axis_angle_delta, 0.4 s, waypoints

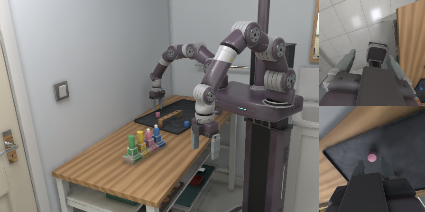R 105 -697 69, 1 -1 -100, -100 -9 0, 49. L 482 172 212, 0 0 -100, 0 -100 0, 94. Base. Camera 1182 909 742, -53 -78 -32, -82 58 -5

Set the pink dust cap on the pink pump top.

right position: 0.0 -0.1 -4.5
left position: 0.0 0.0 0.0
